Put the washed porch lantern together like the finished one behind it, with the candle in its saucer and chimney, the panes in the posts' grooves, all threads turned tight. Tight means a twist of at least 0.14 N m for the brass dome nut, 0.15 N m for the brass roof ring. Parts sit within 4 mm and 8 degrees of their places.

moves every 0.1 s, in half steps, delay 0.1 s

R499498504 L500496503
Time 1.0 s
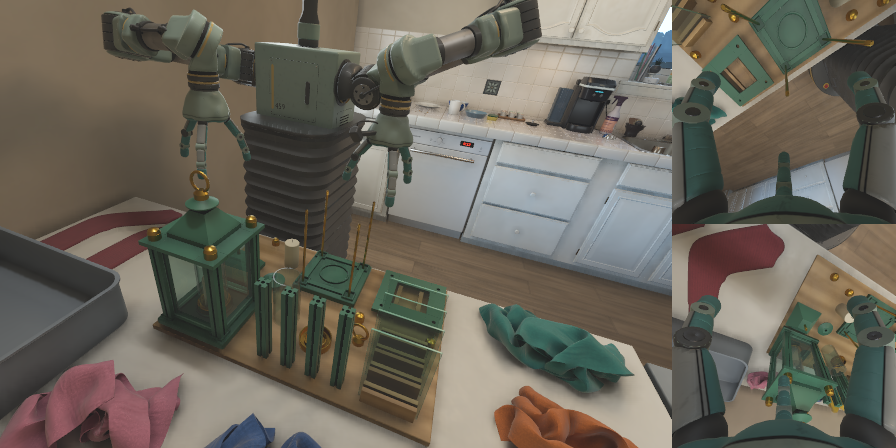C530 R435566426500600500591500458142t500418647i571541647m429541647e378511467 L531567414500600500409500542142t500582647i571459647m429459647e590487446

B500503500
B502510501
R501498501 B504520503
B505530505
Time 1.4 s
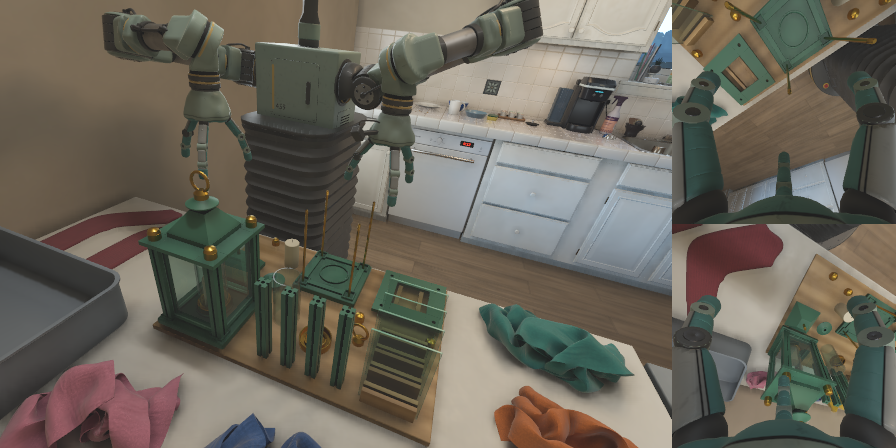C530 R438566424501600500591499458142t500418647i571541647m429541647e382511464 L533566412500600500409500542142t500582647i571459647m429459647e594488444

B506539506
L510502498 B508547506
B509552507
B509556508
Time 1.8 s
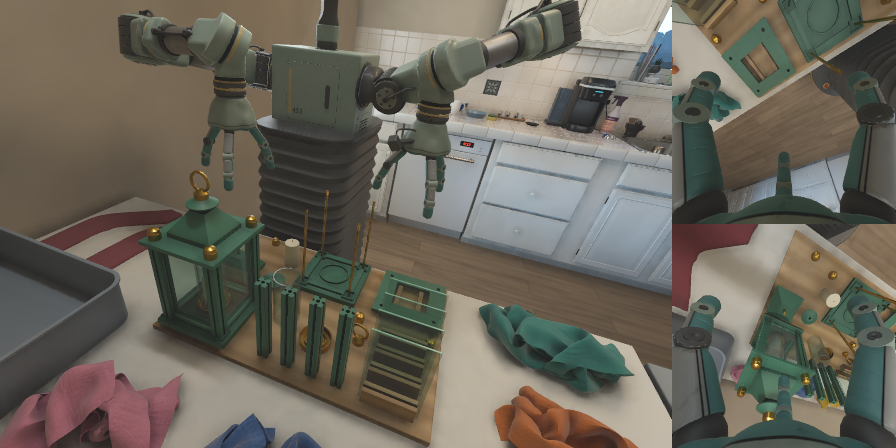C530 R454566413500600500591500459142t500418647i571541647m429541647e395511455 L550567403500600500408500540142t500582647i571459647m429459647e606488438

B509558509
B509559508
B509557508
B509554508
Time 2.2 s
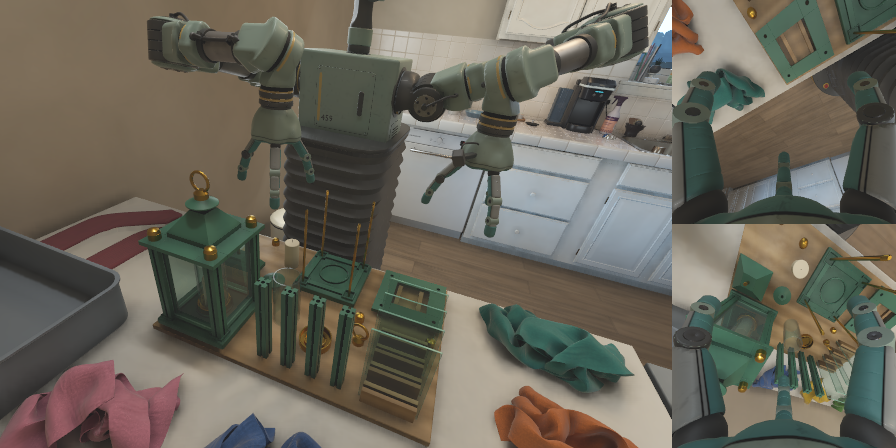C530 R479566398500600500592500462142t500418647i571541647m429541647e417511439 L575567391500600500407500538142t500582647i571459647m429459647e630488427

B508549507
B507542506
B506534505
B504525504
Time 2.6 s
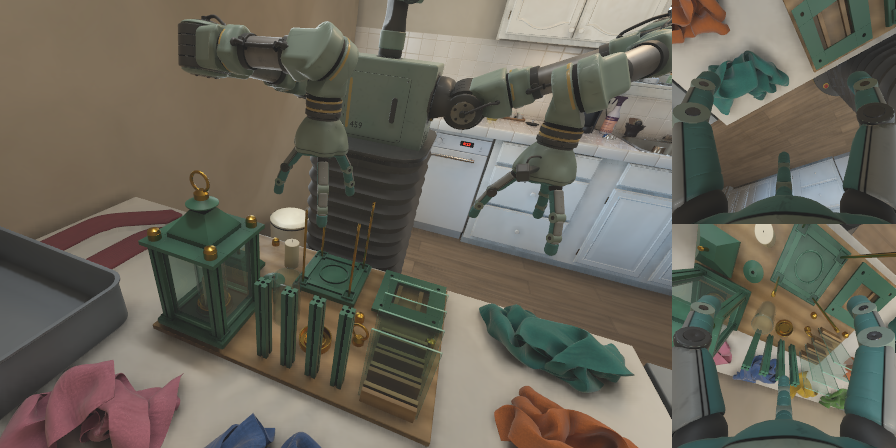C530 R499566387500600500593500464142t500418647i571541647m429541647e437511426 L595567381499600500407499536142t500582647i571459647m429459647e649487418

B502516502
hold
hold
hold
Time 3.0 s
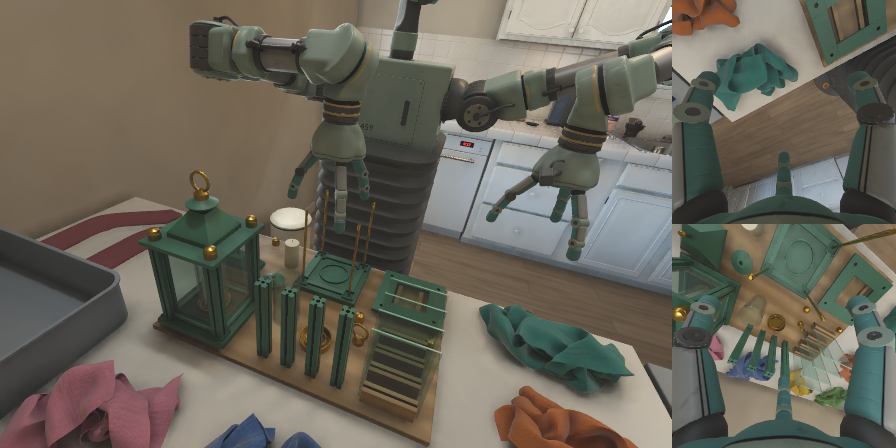C530 R504566384500600500593500464142t500418647i571541647m429541647e444511422 L600567379500600500406500535142t500582647i571459647m429459647e657487415

hold
hold
hold
hold
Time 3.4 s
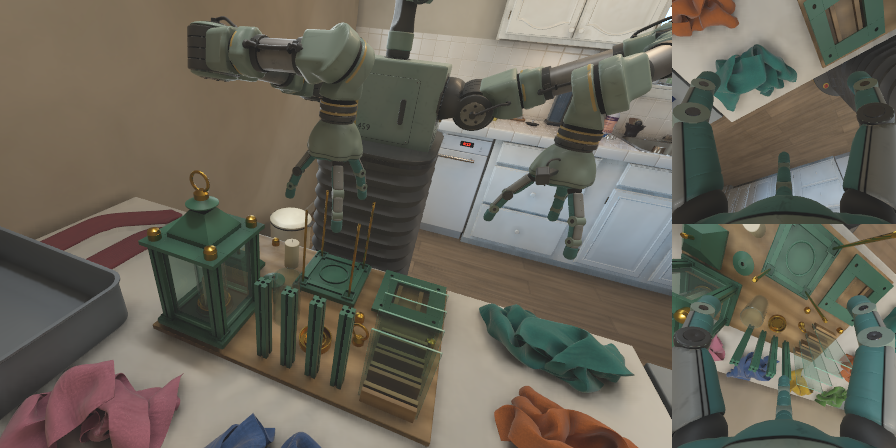C530 R503566384500600500593500464142t500418647i571541647m429541647e444511422 L600567379500600500406500535142t500582647i571459647m429459647e657488415

hold
hold
R495498487500498500500t500505500i496498500m504498500
R496498469500488500500t500512500i490494500m510494500
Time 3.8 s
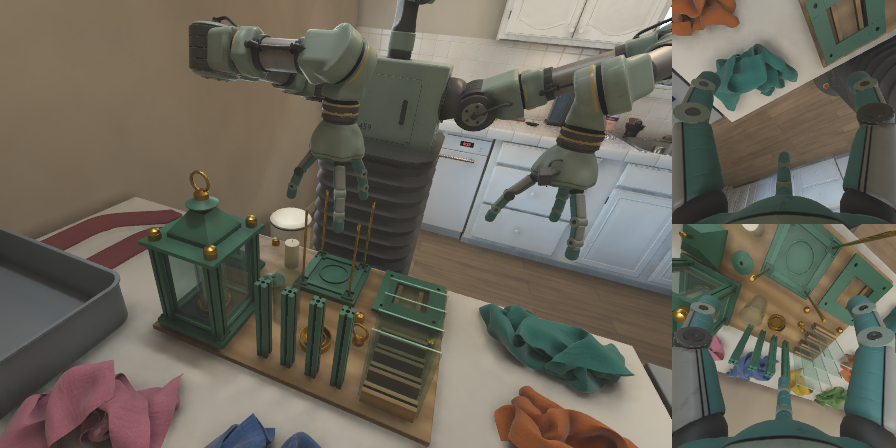C530 R503566383500600500593500464142t500419647i570540647m430540647e444511422 L600567379500600500407500535142t500582647i571459647m429459647e657487415

R499498469500456500500t500511500i490494500m510494500 L501498501
R499500480500420500500t500509499i491495499m509495499
R498500490500396500500t500506500i491495500m509495500
R497500492499386499500t500505500i490494500m510495500
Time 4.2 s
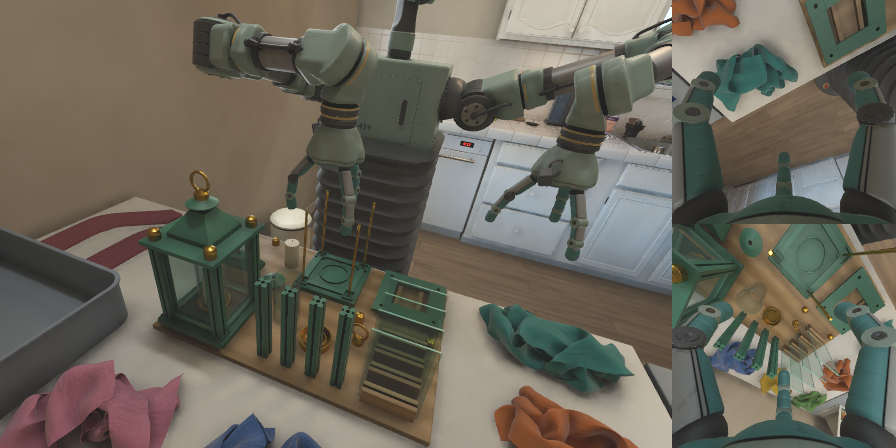C530 R503567378500600501600500504116t500433647i557533647m443533647e447509421 L600567379500600500406500535142t500582647i571459647m429459647e657488415

R497502492499384499500t500506500i490494500m510494500
R498504490500384500500t500507500i490494500m510494500
R498504490500386500500t500508500i490494500m510494500
R500504489500384500500t500508500i490494500m510494500
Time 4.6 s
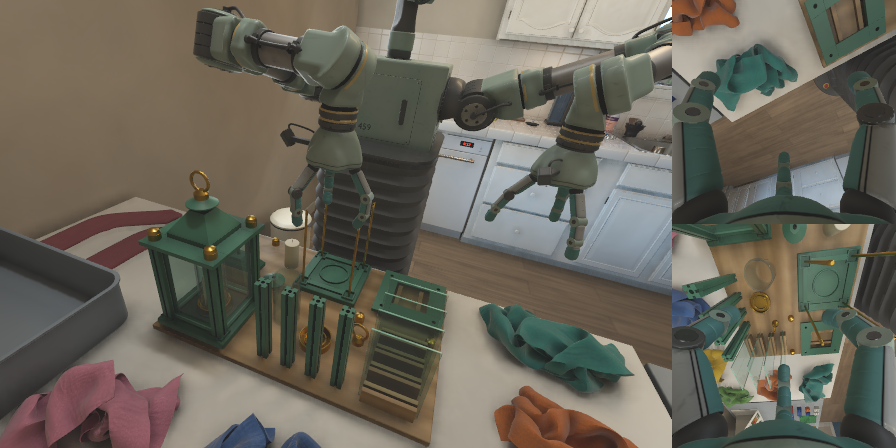C530 R503567376500600500578500563095t500440647i546527647m454527647e448507421 L600567379500600500407500535142t500582647i571459647m429459647e657488415

R498504487499384499500t500508500i496498500m504498500
R495504487500384500500t500508500i496498500m504498500
R497506486500384500500t500509500
R497506486500384500500t500501500i495497499m505497499
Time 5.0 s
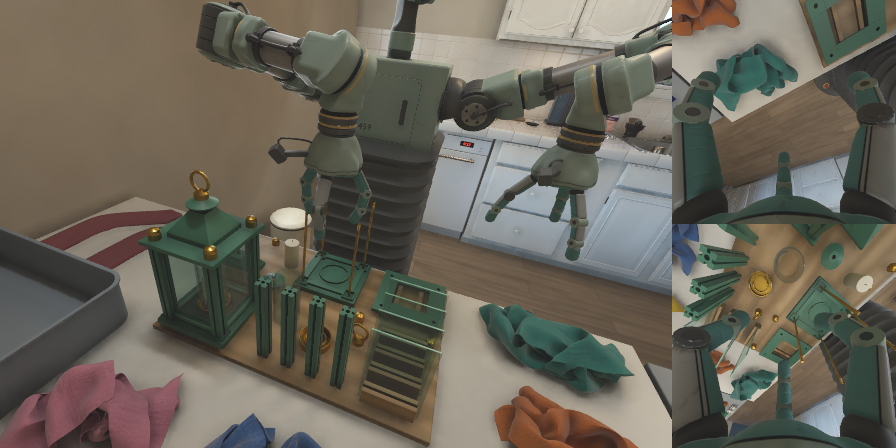C530 R503569373500600500508500600076t500451647i539522647m461523647e451504420 L600567379500600500406500535142t500582647i571459647m429459647e657488415

R498508485499384499500t500512498i481489495m519489495
R496508483499386499500t500503500i497498500m503498500
R496510483500386500500t500514498i489494498m511494498
R496510483500384500500t500498501i510506502m490505502
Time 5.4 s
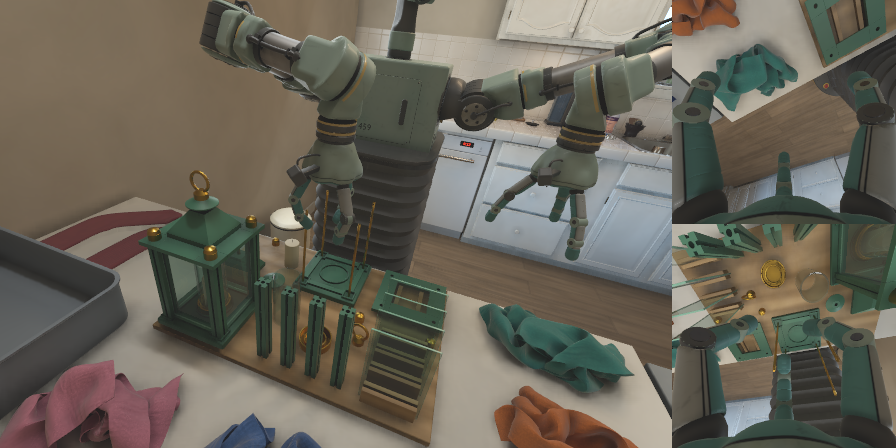C530 R502571370500600500440500580056t500459646i529517645m471517645e453504419 L600567379500600500407500535142t500582647i571459647m429459647e657488415

R496512483500384500500
R496512483499384499500
R497514486500384500500
R497514486500384500500
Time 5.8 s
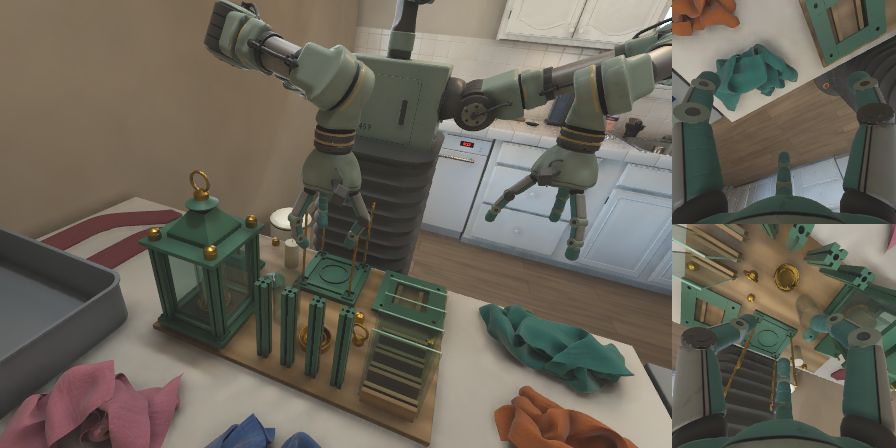C530 R502574366500600500402500520070t500457647i537522647m463521647e455504418 L600567379500600500406500535142t500582647i571459647m429459647e657488415

R498516487500384500500
R498516487500384500500
R500516489500384500500
R498518490500384500500
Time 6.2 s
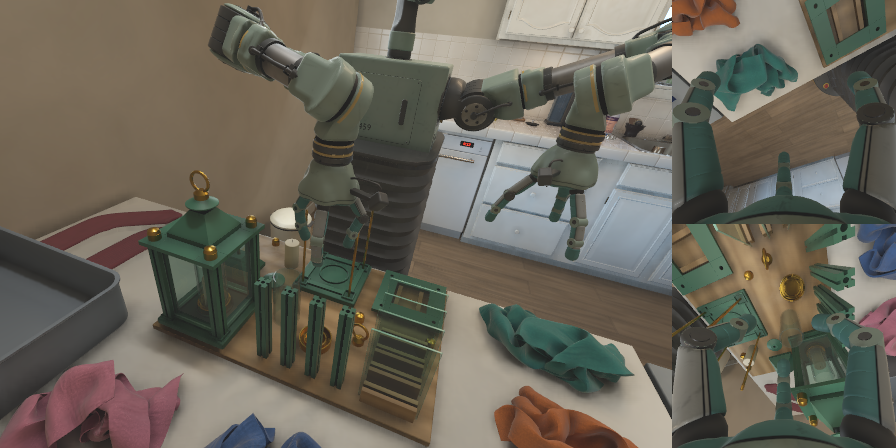C530 R502577363500600500409500458071t500457647i538522647m462521647e457505417 L600567379500600500407500535142t500582647i571459647m429459647e657488415

R498518490500384500500
R498524490501390499500
R498552485501422499500
R496584480500460500500
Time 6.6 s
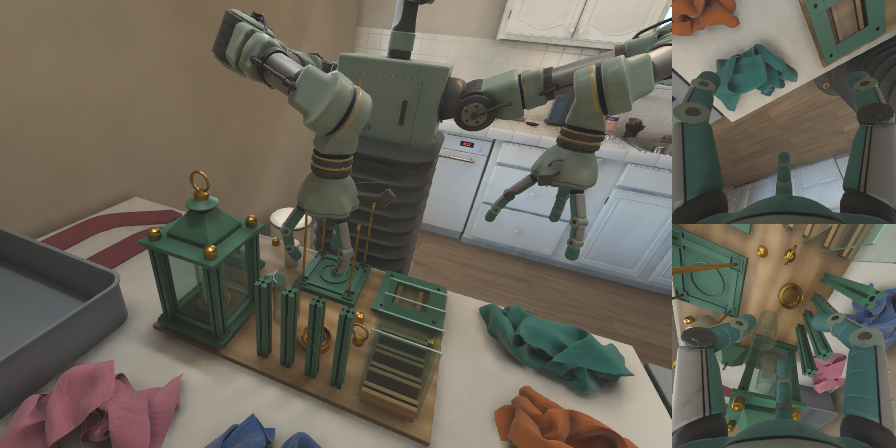C530 R502581361500600500458500409071t500457647i538522647m462521647e459507416 L600567379500600500406500535142t500582647i571459647m429459647e657487415

R496610480
R497618489
R497620497499500499500
R500614503
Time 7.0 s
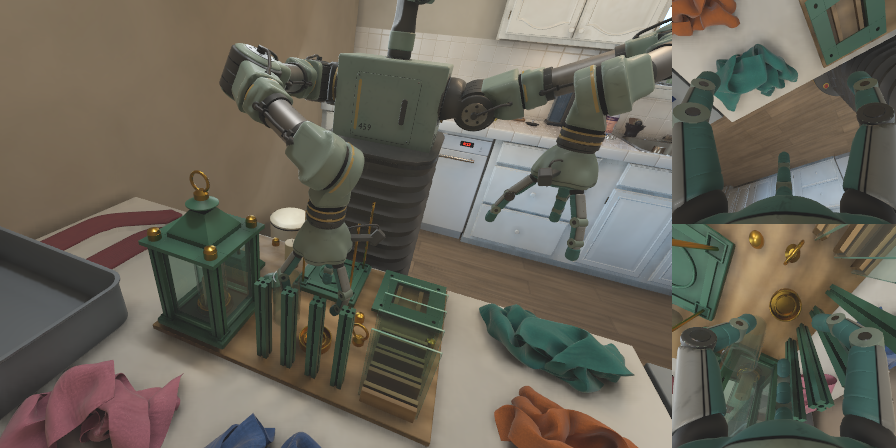C530 R501601357500600501468500405071t500457647i538522647m462521647e462519413 L600567379500600500406500535142t500582647i571459647m429459647e657487415

R500594506
R499570504
R499538501
hold
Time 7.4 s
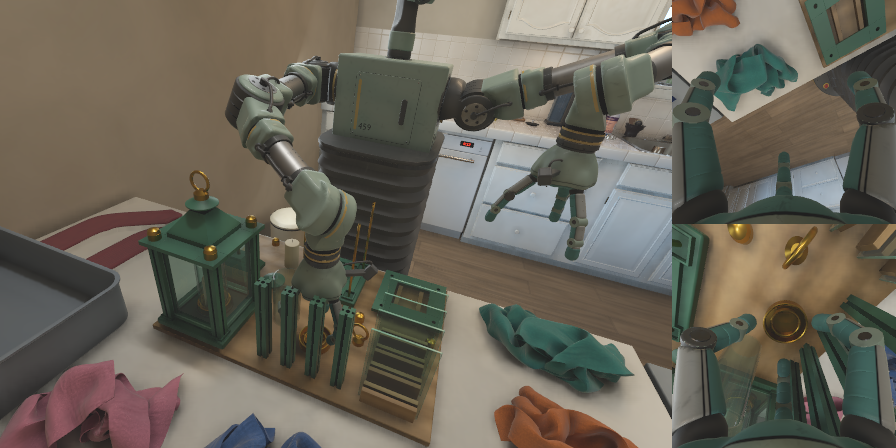C530 R501618357500600500468500405071t500457647i538522647m462521647e464532412 L600567379500600500407500535142t500582647i571459647m429459647e657487415

R500500503
hold
hold
hold
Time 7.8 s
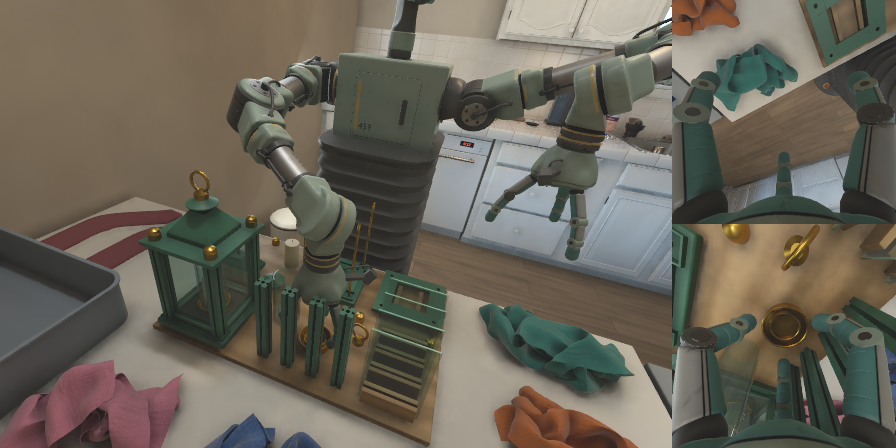C530 R501619357500600500468500405071t500457647i538522647m462521647e464534412 L600567379500600500406500535142t500582647i571459647m429459647e657488415

hold
R497496503
R497494506
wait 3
R500510500
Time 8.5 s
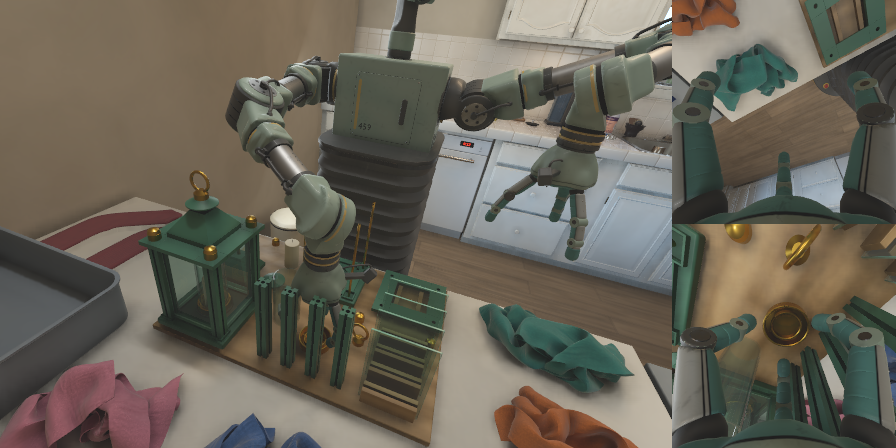C530 R501618358500600500468500405071t500457647i538522647m462521647e464533412 L600567379500600500406500535142t500582647i571459647m429459647e657487415

R501524499
R503532500
R501530501
R500518503
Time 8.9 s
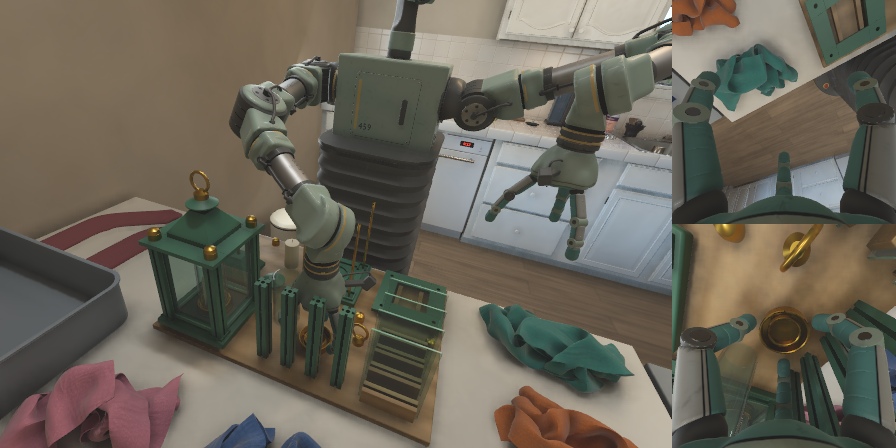C530 R502623357500600500468500405071t500457647i538522647m462521647e465536412 L600567379500600500407500535142t500582647i571459647m429459647e657487415

hold
hold
Rt500505500i496498500m504498500
hold
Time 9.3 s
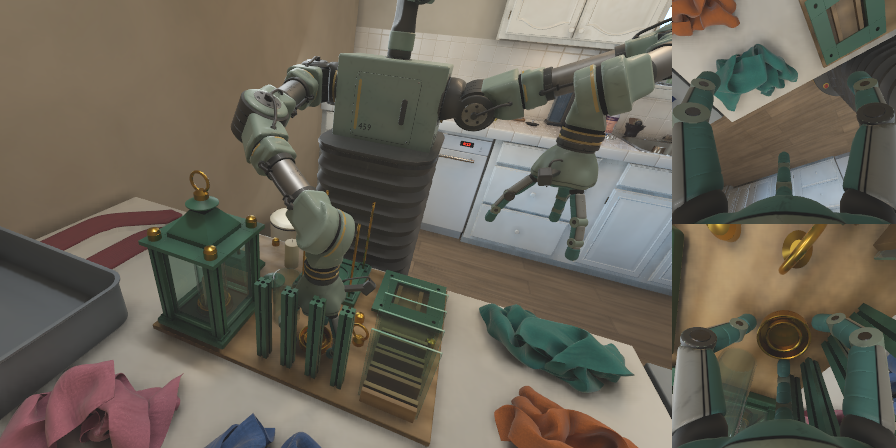C530 R502625357500600500468500405071t500457647i538522647m462521647e466538412 L600567379500600500406500535142t500582647i571459647m429459647e657487415

Rt500506500i496497500m504498500
Rt500506500i496497500m504498500
Rt500502500i496497500m504498500
Rt500502499i498499499m502499499
Rt500507498i492496498m508495498
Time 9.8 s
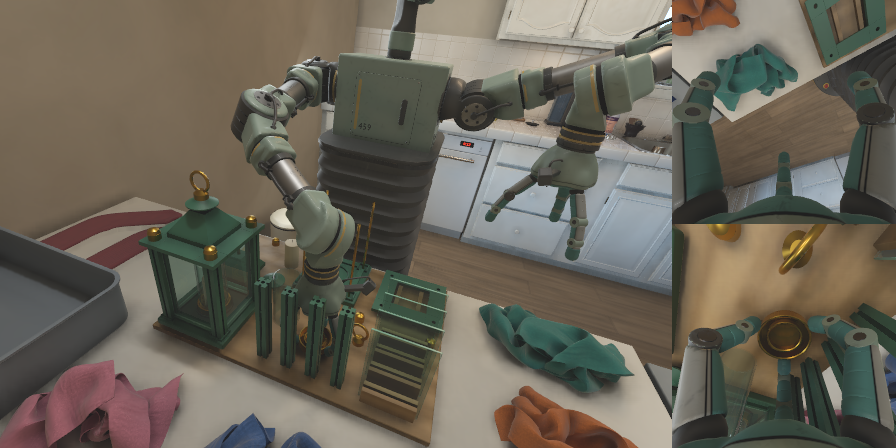C530 R502625357500600500468500405060t500463647i533519646m467519646e466538412 L600567379500600500406500535142t500582647i571459647m429459647e657487415

Rt500512497i487493496m513492496
Rt500513497i485492496m515491496
Rt500512497
Ri486491496
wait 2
R499474504
R499448504
R499414501
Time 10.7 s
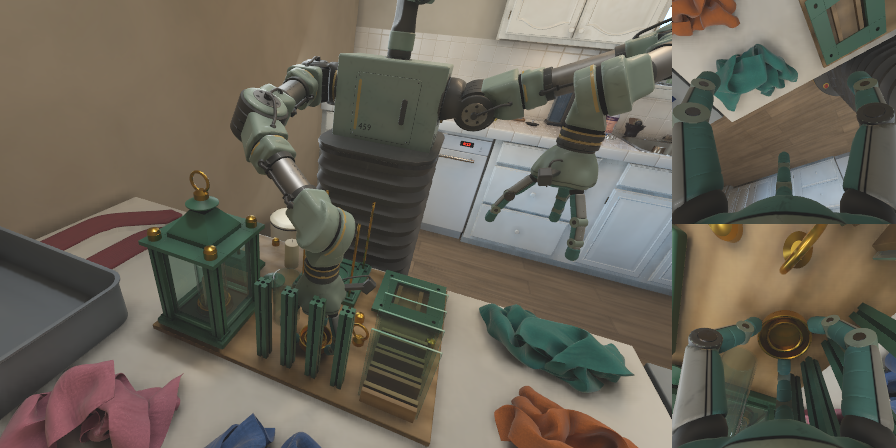C530 R502621357500600500468500405058t500464647i533519646m467519646e465535412 L600567379500600500407500535142t500582647i571459647m429459647e657487415

R499392504e487440499
R499378504e490428502
R499374507e493422505
R501376517e490424507
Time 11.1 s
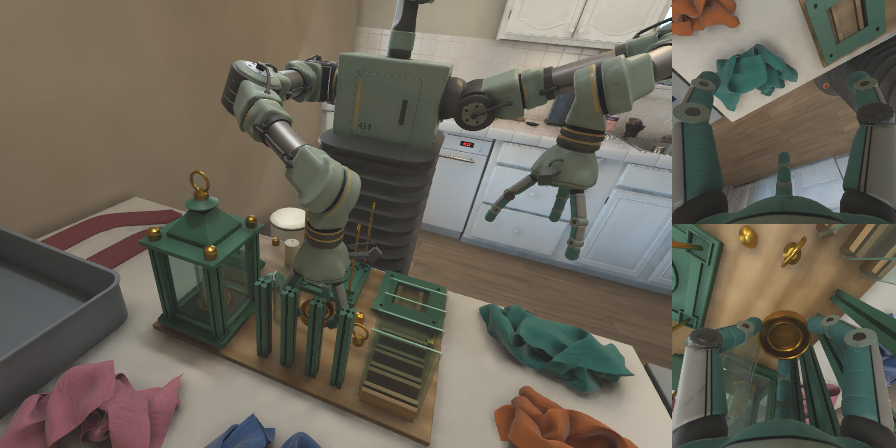C530 R502604357500600500468500405058t500464647i533519646m467519646e462526412 L600567379500600500407500535142t500582647i571459647m429459647e657487415

R504378531e485422513
R507388552501502501500
R509400570500504500500
R512418590500506500500
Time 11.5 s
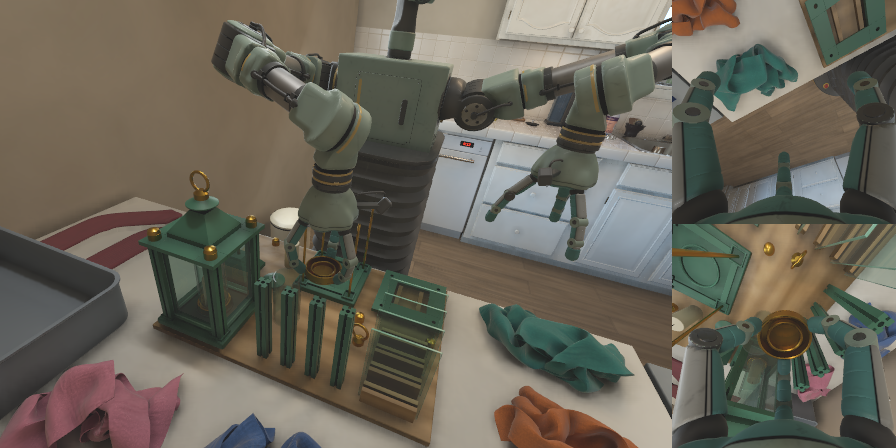C530 R503581365500600500467500406058t500464647i533519646m467519646e457507417 L600567379500600500406500535142t500582647i571459647m429459647e657487415

R514432603500508500500
R516448613500508500500
R516458615501508499500
R517476618501508499500
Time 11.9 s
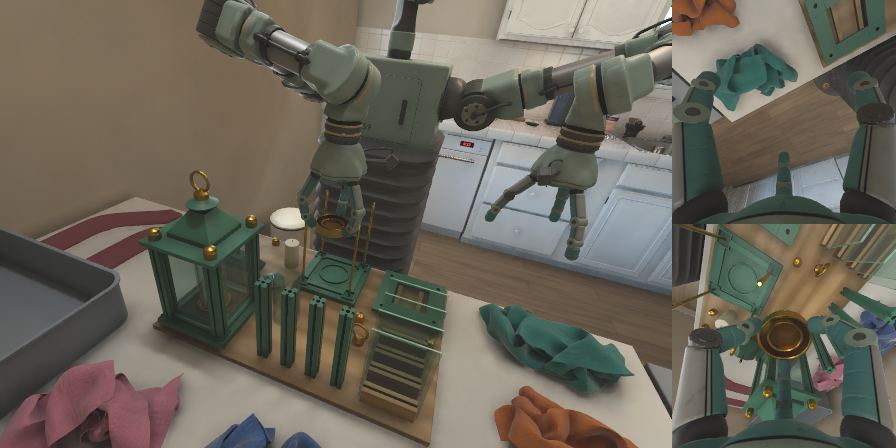C530 R506571384500600499462499407058t500464647i533519646m467519646e449498423 L600567379500600500406500535142t500582647i571459647m429459647e657487415

R518498617501508499500
R517534603501506499500
R512568582501504499500
R507596552
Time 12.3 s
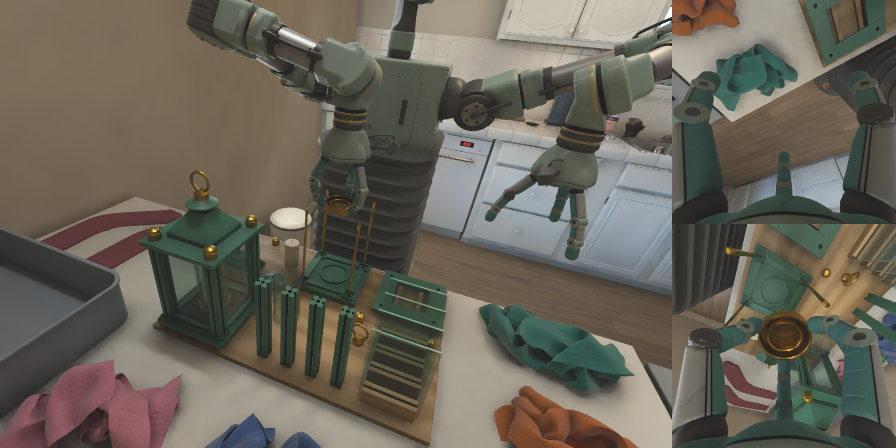C530 R509574401501600499459499409058t500464647i533519646m467519646e445497425 L600567379500600500406500535142t500582647i571459647m429459647e657487415

R501612528
R502618513
R500618506500500500500
R500616503
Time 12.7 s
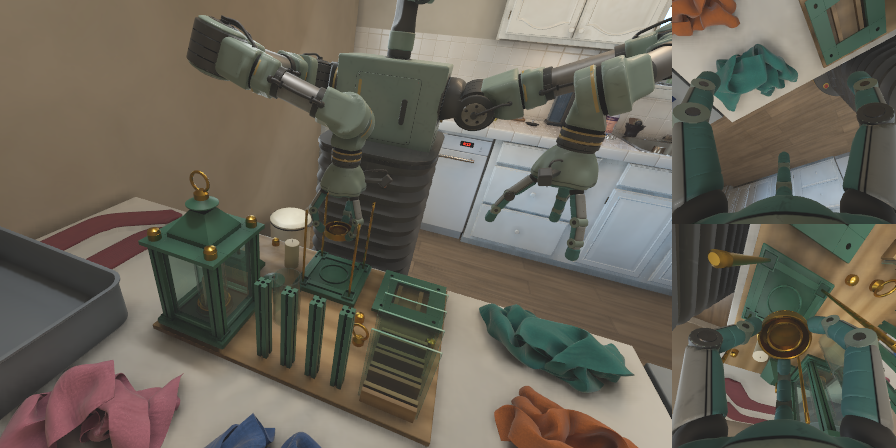C530 R510594405501600500458500409058t500464647i533519646m467519646e445510422 L600567379500600500406500535142t500582647i571459647m429459647e657487415

R499612504
R499594504
R499568504
R499536501
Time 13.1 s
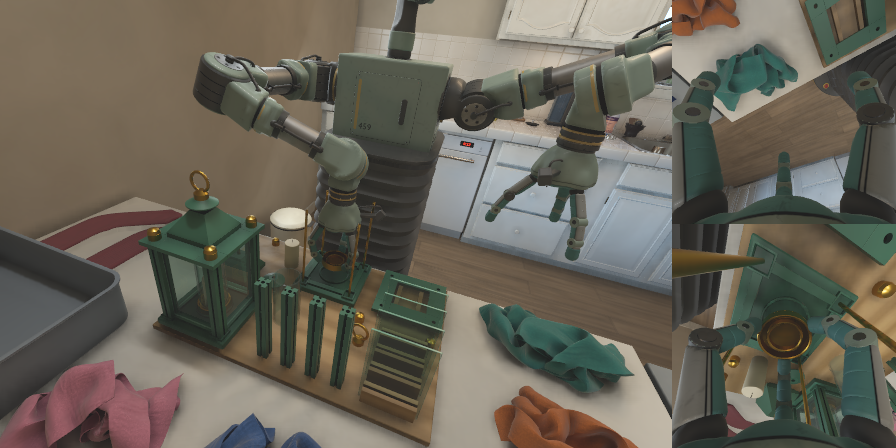C530 R510615406501600500458500409058t500464647i533519646m467519646e447527418 L600567379500600500407500535142t500582647i571459647m429459647e657487415

hold
hold
hold
R502502504
R503508503
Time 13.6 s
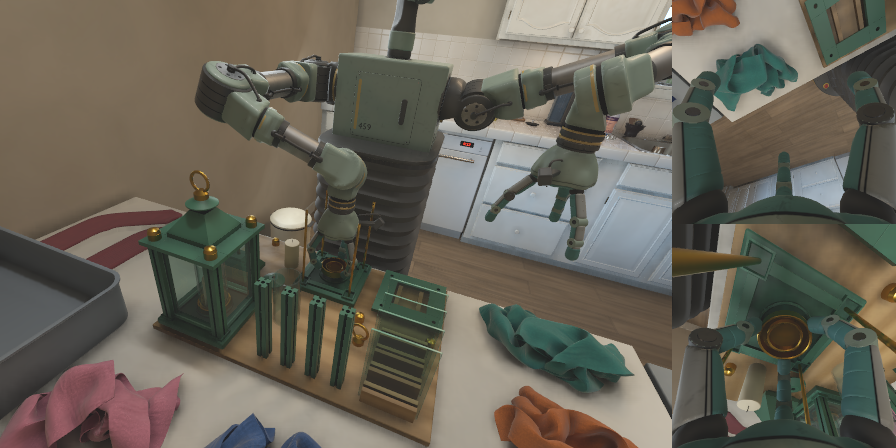C530 R510618405501600500458500409058t500464647i533519646m467519646e448528418 L600567379500600500407500535142t500582647i571459647m429459647e657487415

R503514503
R500516503
hold
hold
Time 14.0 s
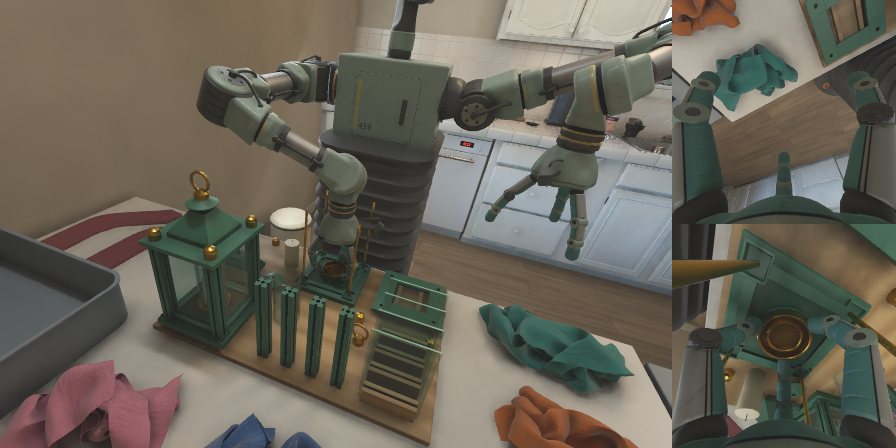C530 R510620406500600500458500409058t500464647i533519646m468519646e448530418 L600567379500600500406500535142t500582647i571459647m429459647e657487415

R499500501500500500500
hold
hold
R499502504t500509497i489494497m510494497
Rt500503499i496498499m503498499
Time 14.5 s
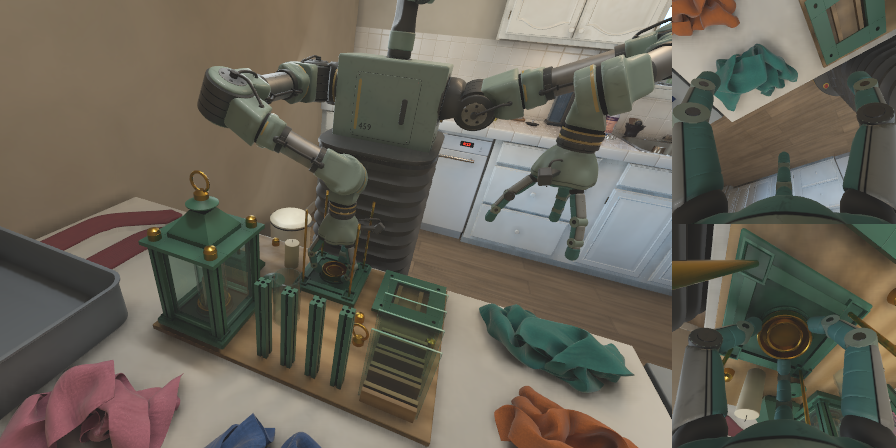C530 R510620405500600500458500409058t500464647i533519646m468519646e449530418 L600567379500600500406500535142t500582647i571459647m429459647e657487415

Rt500499500i501500500m499500500
Rt500498500i502501500m498501500
Rt500497500i502501500m497502501
Rt500496500i503502500m496502501
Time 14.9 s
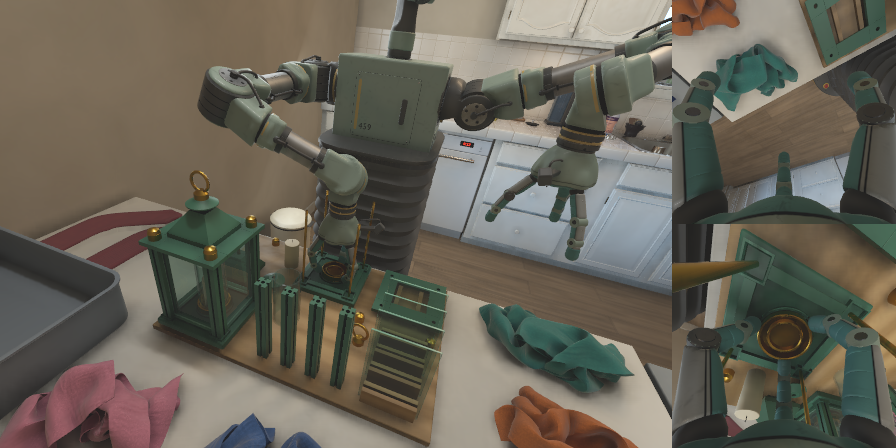C530 R510621406500600500458500409063t500462647i535520646m466520646e449531418 L600567379500600500406500535142t500582647i571459647m429459647e657487415

Rt500495500i504502500m496502501
Ri503502500m495502500
Ri501501500m498501500
Rm501500500
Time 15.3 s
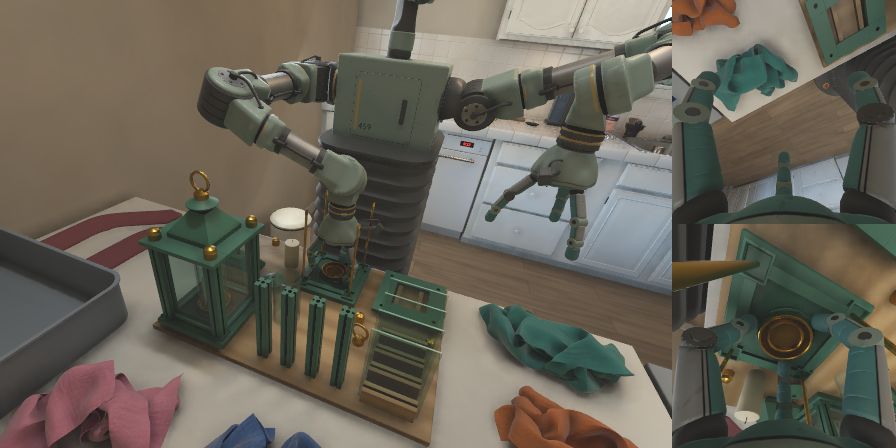C530 R510621406500600500458500409072t500457647i538522646m461522647e449531418 L600567379500600500407500535142t500582647i571459647m429459647e657487415

Rm501500500
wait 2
R499474501
R499448501
R499416501
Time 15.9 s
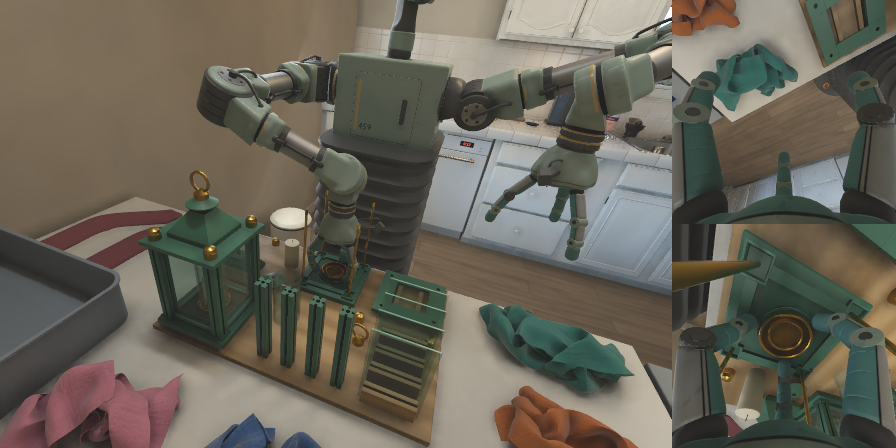C530 R510619406500600500458500409072t500456647i538522646m462522647e448530418 L600567379500600500406500535142t500582647i571459647m429459647e657487415

R500394503
R499380501e491422513
R497376503
R493376505
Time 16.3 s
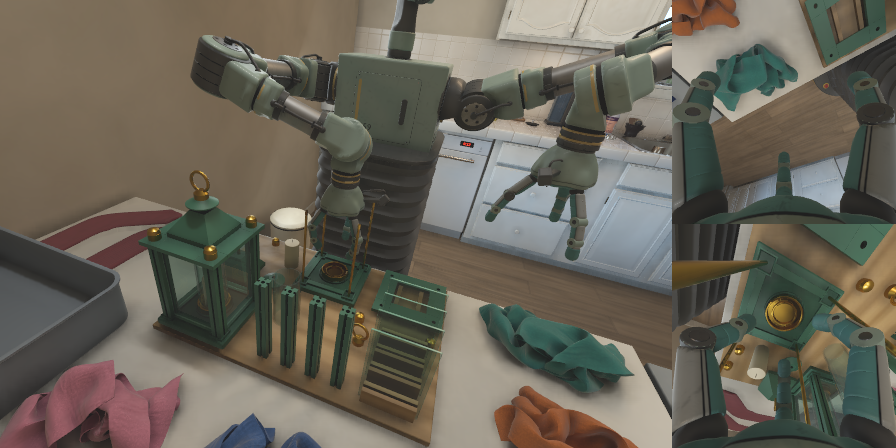C530 R510600405500600500458500409072t500456647i538522646m462522647e447518419 L600567379500600500406500535142t500582647i571459647m429459647e657487415

R488376508t500504500i496498500m503498500
R471382514501502501500t500512500i490494500m510494500
R453394522501504501500i490494500m510494500
R425422532501508501500t500504499i495497499m505497499
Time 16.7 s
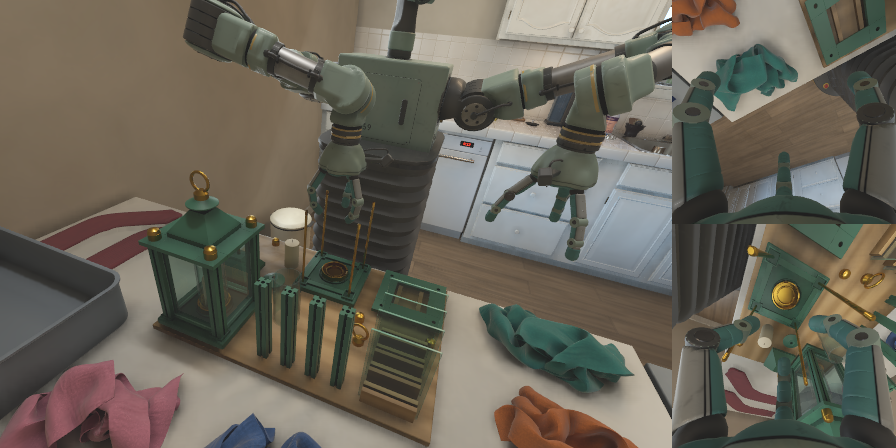C530 R506576407500600500457500410054t500466647i531518647m469518647e441499427 L600567379500600500406500535142t500582647i571459647m429459647e657487415

R405454538500512500500t500503500i498499500m502499500
R398498540500514500500t500503499i497499499m503498499
R405538538500512500500t500508498i492495498m508495498
R429576530500508500500t500501500i499499500m501499500
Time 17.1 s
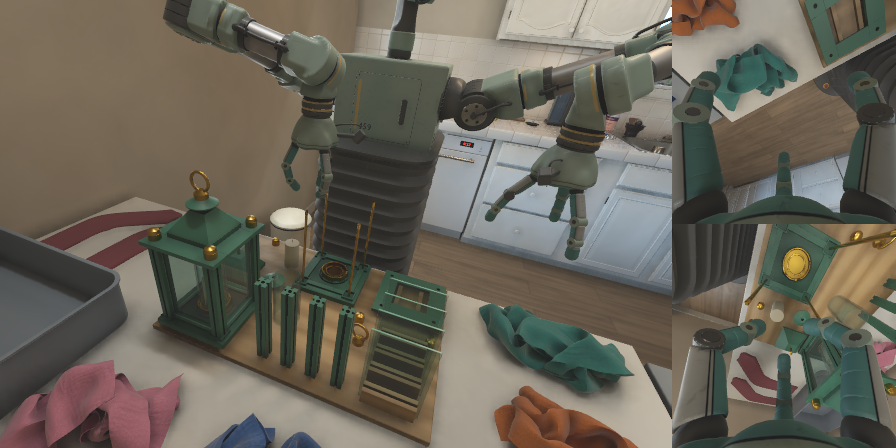C530 R491572413500600500451500413047t500469646i528516646m472516646e430496438 L600567379500600500407500535142t500582647i571459647m429459647e657487415

R453600519t500504500i495497499m505497499
R476614511t500497501i503502501m497502501
R489614506t500497501
R496596504i503502501m497502501
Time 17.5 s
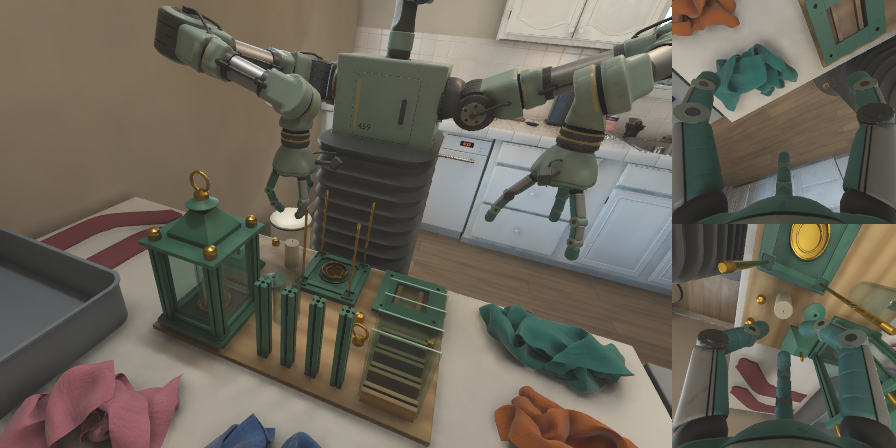C530 R483590416500600500449500414042t500471646i525514645m475514646e421507441 L600567379500600500406500535142t500582647i571459647m429459647e657488415

R499570504
R500538503
hold
hold
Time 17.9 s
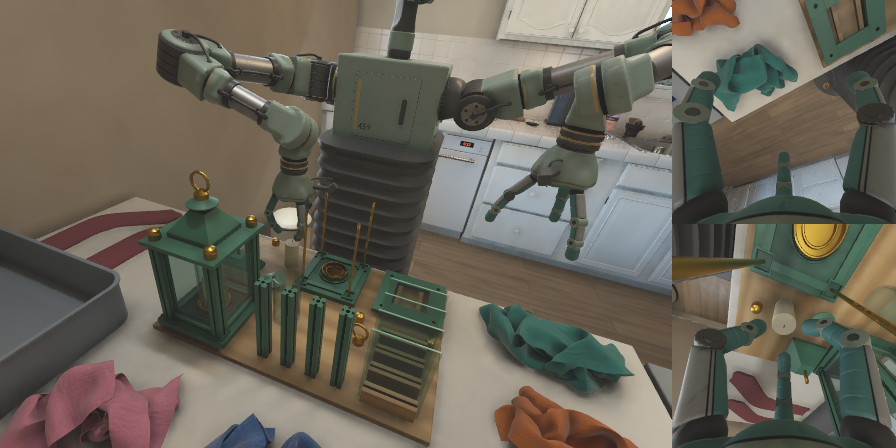C530 R483603416500600500449500414046t500469647i527516646m473516646e421517438 L600567379500600500406500535142t500582647i571459647m429459647e657488415

hold
R500510503
R502524504
R502540504
R500548503
